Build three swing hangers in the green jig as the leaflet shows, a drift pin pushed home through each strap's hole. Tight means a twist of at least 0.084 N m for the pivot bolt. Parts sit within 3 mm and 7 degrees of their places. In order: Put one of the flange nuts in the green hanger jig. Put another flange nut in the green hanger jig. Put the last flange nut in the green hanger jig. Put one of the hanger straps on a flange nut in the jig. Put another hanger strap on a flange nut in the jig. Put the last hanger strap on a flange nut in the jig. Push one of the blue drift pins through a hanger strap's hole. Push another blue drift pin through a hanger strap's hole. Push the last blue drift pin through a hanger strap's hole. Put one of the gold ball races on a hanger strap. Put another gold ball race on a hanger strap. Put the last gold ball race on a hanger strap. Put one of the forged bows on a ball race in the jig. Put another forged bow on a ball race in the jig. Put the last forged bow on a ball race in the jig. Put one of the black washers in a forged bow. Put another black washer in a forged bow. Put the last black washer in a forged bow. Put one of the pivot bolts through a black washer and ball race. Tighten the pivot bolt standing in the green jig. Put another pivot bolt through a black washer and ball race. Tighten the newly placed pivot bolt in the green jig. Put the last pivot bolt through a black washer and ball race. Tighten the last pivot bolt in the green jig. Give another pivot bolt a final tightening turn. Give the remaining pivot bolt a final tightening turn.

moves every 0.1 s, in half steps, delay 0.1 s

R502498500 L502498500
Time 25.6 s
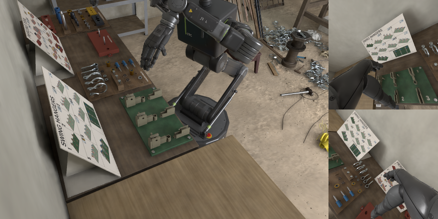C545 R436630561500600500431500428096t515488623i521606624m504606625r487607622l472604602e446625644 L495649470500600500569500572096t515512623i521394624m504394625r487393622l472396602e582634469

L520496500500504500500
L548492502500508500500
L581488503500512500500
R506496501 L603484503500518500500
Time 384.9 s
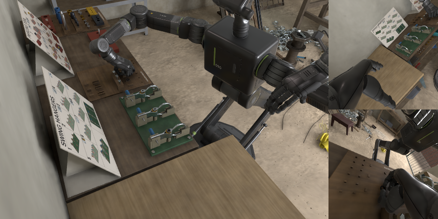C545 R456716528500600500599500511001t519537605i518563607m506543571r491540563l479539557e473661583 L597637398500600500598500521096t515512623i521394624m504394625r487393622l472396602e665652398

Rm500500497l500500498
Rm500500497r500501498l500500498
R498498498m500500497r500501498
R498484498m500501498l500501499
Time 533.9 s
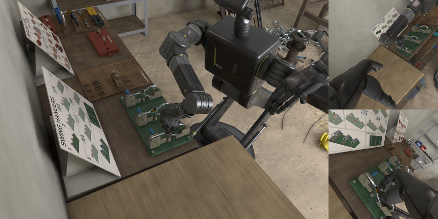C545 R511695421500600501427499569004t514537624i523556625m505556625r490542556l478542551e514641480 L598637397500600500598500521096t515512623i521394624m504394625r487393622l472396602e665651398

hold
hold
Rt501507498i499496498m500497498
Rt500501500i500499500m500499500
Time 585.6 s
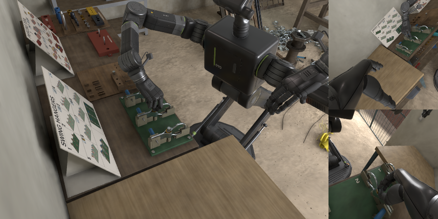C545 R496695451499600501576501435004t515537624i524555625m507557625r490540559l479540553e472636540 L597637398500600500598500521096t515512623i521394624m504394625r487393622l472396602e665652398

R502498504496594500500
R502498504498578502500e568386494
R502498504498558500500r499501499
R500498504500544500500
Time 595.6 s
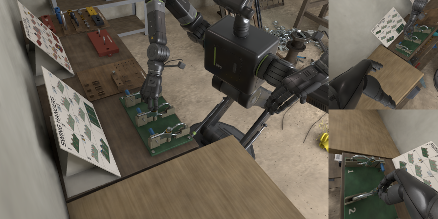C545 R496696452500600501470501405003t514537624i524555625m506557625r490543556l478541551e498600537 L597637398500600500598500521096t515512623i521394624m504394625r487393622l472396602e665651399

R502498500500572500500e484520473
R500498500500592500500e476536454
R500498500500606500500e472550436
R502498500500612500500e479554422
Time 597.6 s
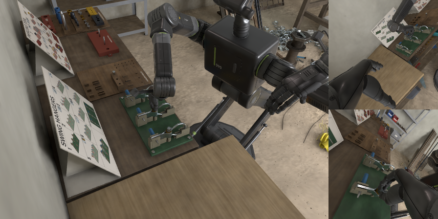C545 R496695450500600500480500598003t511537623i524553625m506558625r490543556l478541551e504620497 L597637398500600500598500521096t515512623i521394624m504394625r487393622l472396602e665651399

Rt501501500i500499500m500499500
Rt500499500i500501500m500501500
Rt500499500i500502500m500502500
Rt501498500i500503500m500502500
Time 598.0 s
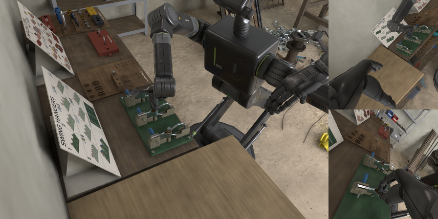C545 R496695450500600500480500598005t511536624i525553625m506559625r490543556l478541551e504620497 L597637398500600500598500521096t515512623i521394624m504394625r487393622l472396602e665651399

Rt501497500i500503500m500503500
Rt501495500i501510500m500505500r500498502l500499501
Rt502495500i501512500m500506500r500499504l500499503
R500498504t503497500i500511500m500503500r500497504l500499503
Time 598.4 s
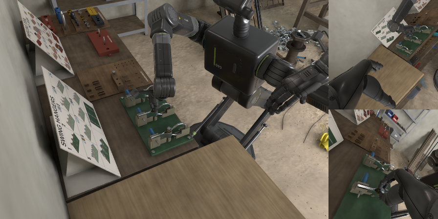C545 R496696450500600500480500598012t512533624i525557625m506563625r490543556l478541551e504621497 L597637397500600500598500521096t515512623i521394624m504394625r487393622l472396602e665651399

Ri499503500m500499500r500499506l501498506
Rt502499501i498499501r500499503l500500503
Rr500500502l500500503
Rr500500502l500500502
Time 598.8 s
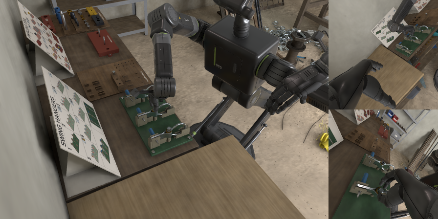C545 R496696450500600500480500598020t515530624i524566625m506565625r490540563l478539557e504621497 L597637398500600500598500521096t515512623i521394624m504394625r487393622l472396602e665651399

Ri500499500
Rr500500502
R500496504t500499500i500501500m500502501r500500502l501500501
R500486504500498500500t500498500i500502500
R498472504500494500500m500502500e493496511
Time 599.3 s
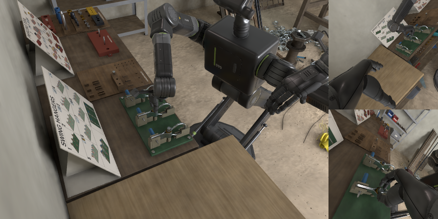C545 R496696451500600500480500598020t515529625i524564626m506564625r490540565l478539559e504620497 L597637398500600500598500521096t515512623i521394624m504394625r487393622l472396602e665651399

R495470508500482500500e483498516
R491478513500470500500e484492521
R490486519500462500500
R488488521500460500500
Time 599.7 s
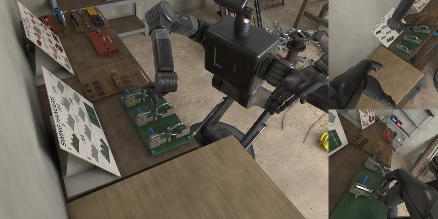C545 R495691452500600501469499595024t515527625i524566626m506566625r490540566l479539559e501619501 L597637398500600500598500521096t515512623i521394624m504394625r487393622l472396602e665651399

R486488523500460500500
R484490523500460500500
R482490526500460500500e477488540
R480492528500460500500
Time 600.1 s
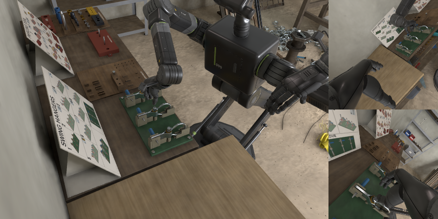C545 R492689456500600500443499582024t515527625i524566626m506566625r490540566l479539559e498615507 L597637398500600500598500521096t515512623i521394624m504394625r487393622l472396602e665651399

R481492530500458500500
R480492528500460500500
R481494530500460500500
R481496530500460500500
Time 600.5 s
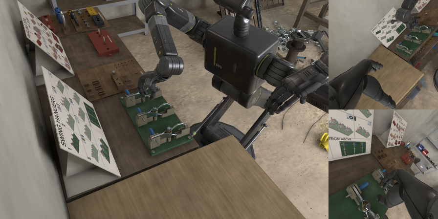C545 R488688461500600500422500562024t515527625i524566626m506566625r490540566l479539559e493613517 L597637398500600500598500521096t515512623i521394624m504394625r487393622l472396602e665651399

R479494530500460500500
R479494530500460500500
R479494532500460500500e483494562
R479496532500458500500e484496566
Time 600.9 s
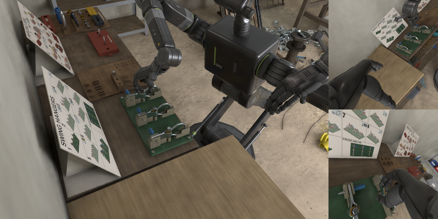C545 R484687466500600501407500538024t515527625i524566626m506566625r490540566l479539559e489611528 L597637398500600500598500521096t515512623i521394624m504394625r487393622l472396602e666651399

R479496532500460500500e482502568
R479496532498460500500e480508570
R479498532500460500500e476516574
R477496534500460500500e469536577
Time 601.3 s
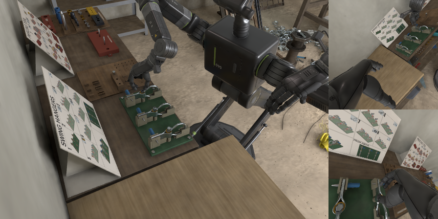C545 R480687472500600500400500509024t515527625i524566626m506566625r490540566l479539559e485612542 L597637398500600500598500521096t515512623i521394624m504394625r487393622l472396602e665651399

R477498534500460500500e469544581
R477498532500460500500e479536582
R477498532500458500500
R479498532500458500500
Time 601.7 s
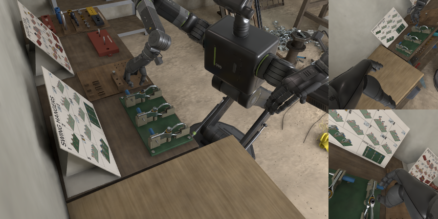C545 R475686479500600501402500481024t515527625i524566626m506566625r490540566l479539559e479619558 L597637398500600500598500521096t515512623i521394624m504394625r487393622l472396602e665651399

R477498534500460500500e487558583
R477498534500460500500e491562581
R475500534500460500500
R475500534500460500500
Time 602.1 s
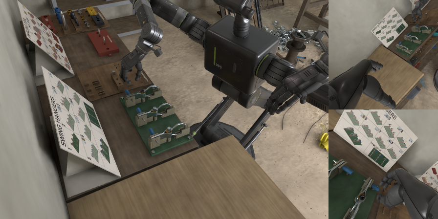C545 R470686485500600501412500453024t515527625i524566626m506566625r490540566l479539559e477629574 L597637398500600500598500521096t515512623i521394624m504394625r487393622l472396602e665651399

R477500534500460500500
R477498534498460500500
R477498534498458500500
R477500534500458500500
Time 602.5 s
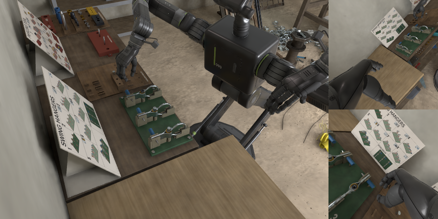C545 R465686492499600500429500430024t515527625i524566626m506566625r490540566l479539559e479639588 L597637398500600500598500521096t515512623i521394624m504394625r487393622l472396602e666651399

R475502532500458500500
R475502532500460500500
R475502534500460500500
R477502534502458500500
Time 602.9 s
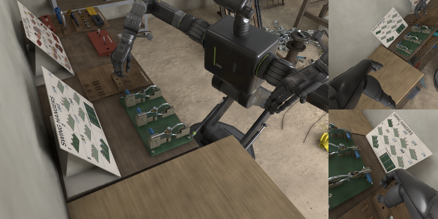C545 R460687498500600500452500412024t515527625i524566626m506566625r490540566l479539559e482647597 L597637398500600500598500521096t515512623i521394624m504394625r487393622l472396602e666651399

R477502532500458500500
R477502532500460500500
R475502534500460500500
R475502534500458500500
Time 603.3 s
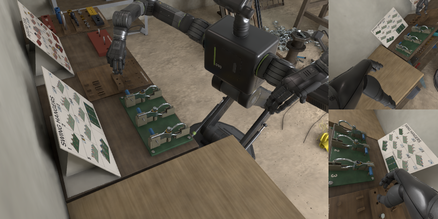C545 R455688505500600500479500402024t515527625i524566626m506566625r490540566l479539559e484652601 L597637398500600500598500521096t515512623i521394624m504394625r487393622l472396602e666651399

R477504532500458500500
R477506532502458500500
R477504532502460500500e495492490
R475506534500458500500e493488487
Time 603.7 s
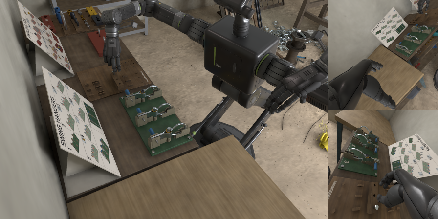C545 R450689511500600500508500400024t515527625i524566626m506566625r490540566l479539559e484653601 L597637398500600500598500521096t515512623i521394624m504394625r487393622l472396602e665651399

R477506532500460500500
R479508530500462500500
R482506524500468502500
R488506519500476502500
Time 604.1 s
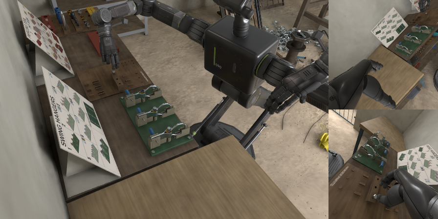C545 R445690518500600500535500406024t515527625i524566626m506566625r490540566l479539559e482651598 L597637398500600500598500521096t515512623i521394624m504394625r487393622l472396602e665651399

R495502510500488500500
R498500504
hold
hold
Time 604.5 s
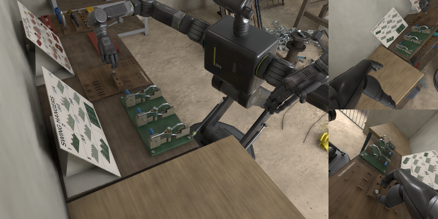C545 R443691520500600500545500411024t515527625i524566626m506566625r490540566l479539559e481651596 L597637398500600500598500521096t515512623i521394624m504394625r487393622l472396602e665651399

hold
hold
hold
R502500500
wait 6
R502514498
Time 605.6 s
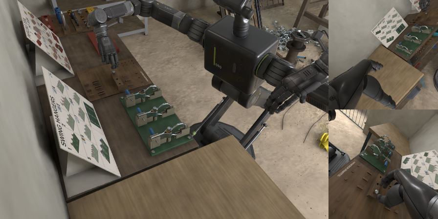C545 R443691520500600500545500411024t515527625i524566626m506566625r490540566l479539559e481651596 L597637398500600500598500521096t515512623i521394624m504394625r487393622l472396602e665651399

R502530496
R500536498502498500500
R500530498
R502524500
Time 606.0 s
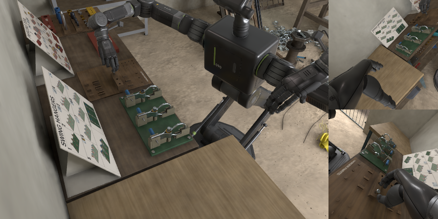C545 R443696520500600500545500411024t515527625i524566626m506566625r490540566l479539559e481652596 L597637398500600500598500521096t515512623i521394624m504394625r487393622l472396602e665651399

R502520500
R500512502
hold
hold
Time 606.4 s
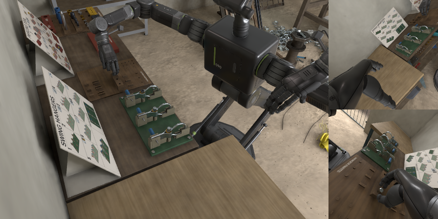C545 R443701519500600501545501411024t515527625i524566626m506566625r490540566l479539559e480653596 L597637398500600500598500521096t515512623i521394624m504394625r487393622l472396602e665651399

R502498500
hold
Rt500507500i500494500m500495500
hold
Ri500494500m500495500
Rt500506500i500494500m500495500
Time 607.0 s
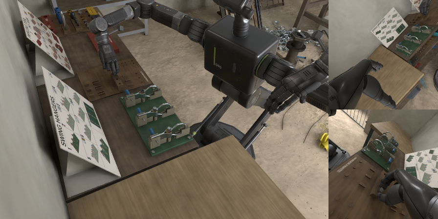C545 R443701519500600501545500411014t515533625i524561626m506562625r490540566l479539559e480653596 L597637398500600500598500521096t515512623i521394624m504394625r487393622l472396602e665651399

Rt500505500i500494500m500495500
Rt500505500i500494500m500495500
Rt500503499i500498499m500499499
Rt501508497i499497498m500498498r500500499l500500499
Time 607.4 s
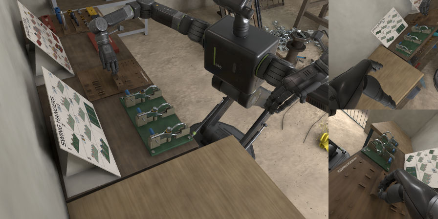C545 R443701519500600501545500411007t515535625i524556626m506558626r490540566l479539559e480653596 L597637398500600500598500521096t515512623i521394624m504394625r487393622l472396602e665651399

Rt501511496i499496498m500497498r500500497l500500497
hold
Ri499495498m500496498r500500497
Rr500500497l501501498
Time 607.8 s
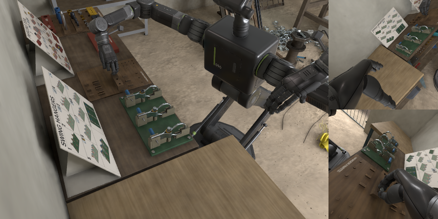C545 R443701520500600501545501411005t515538624i524557626m506559625r490540563l479539557e480653596 L597637398500600500598500521096t515512623i521394624m504394625r487393622l472396602e665651399

Rl501501498
Rm500496499r500500497l501501498
Rr500500497l500500498
R502494500
R502480500r500501497l500500498
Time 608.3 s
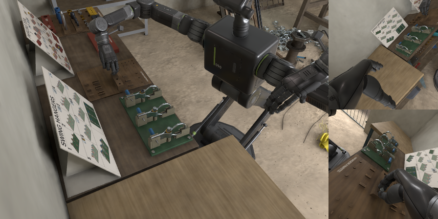C545 R443701520500600501545501411005t515538624i524556625m506558625r490540559l479540554e480653596 L597637398500600500598500521096t515512623i521394624m504394625r487393622l472396602e665651399

R502466500
R502458500500502500500
R504456498500504500500r499501499l500501499e504484500
R515452487500512500500
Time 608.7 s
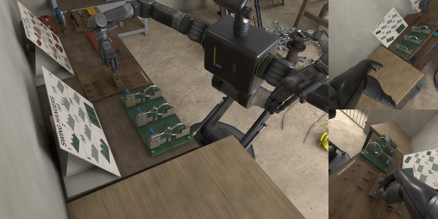C545 R443695519500600501545500410005t515538624i524557625m506558625r490541557l479540552e480652596 L597637398500600500598500521096t515512623i521394624m504394625r487393622l472396602e665651399

R530452475500522500500
R549458460500530500500r500502499l500501499
R562466446500536502500
R571474438500538500500
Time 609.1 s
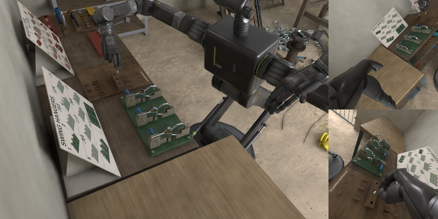C545 R450686513500600501529501404005t515538624i524557625m506558625r490543556l478542551e482650597 L597637398500600500598500521096t515512623i521394624m504394625r487393622l472396602e665651399

R576478433498540500500
R578484433498540500500e499478492
R578490433498540500500e497466484
R578492433500538500500
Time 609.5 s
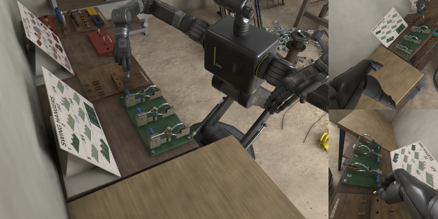C545 R466682500499600501502501400005t515538624i524557625m506558625r490543556l478542551e482648597 L597637398500600500598500521096t515512623i521394624m504394625r487393622l472396602e665651399

R573496437500534498500
R558496451498528498500
R539498468498520498500
R521498484
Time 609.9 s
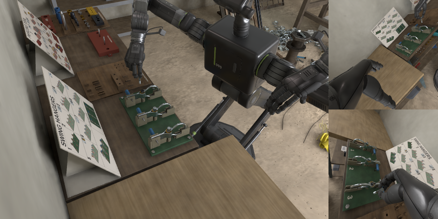C545 R479682488500600501480501402005t515538624i524557625m506558625r490543556l478542551e480639590 L597637398500600500598500521096t515512623i521394624m504394625r487393622l472396602e665651399

R506498495500504500500
hold
hold
hold
hold
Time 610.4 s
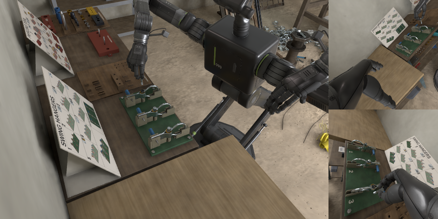C545 R481682487500600501477501403005t515538624i524557625m506558625r490543556l478542551e480637588 L597637398500600500598500521096t515512623i521394624m504394625r487393622l472396602e665651399

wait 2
R503502486
R504504472
R505508467
R504510474
R503512486498500500500e499488486
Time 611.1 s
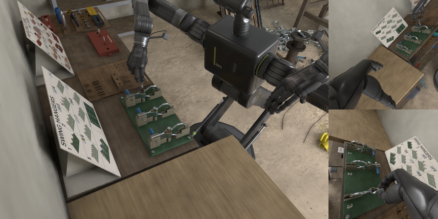C545 R481683482500600501477501403005t515538624i524557625m506558625r490543556l478542551e478635584 L597637398500600500598500521096t515512623i521394624m504394625r487393622l472396602e666651399

R500510496t502508498i499495499m500495498e500496496
R500506502
R500504502
R500504502t500509497m500497498
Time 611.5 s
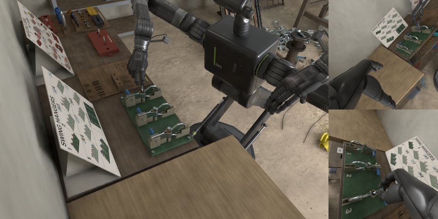C545 R481685480500600500477500403005t516537625i524557626m506558625r490543556l478542551e478634582 L597637398500600500598500521096t515512623i521394624m504394625r487393622l472396602e666651399

R500504502
hold
hold
R498492502
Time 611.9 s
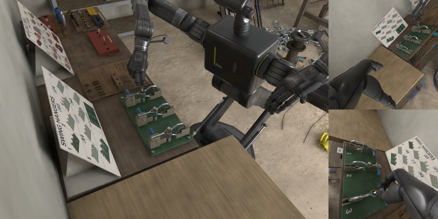C545 R481686480500600500477500403004t515538624i524556626m506558625r490543556l478542551e478635582 L598637398500600500598500521096t515512623i521394624m504394625r487393622l472396602e666651399

R499480506
R498476518
R499482532
R497490534
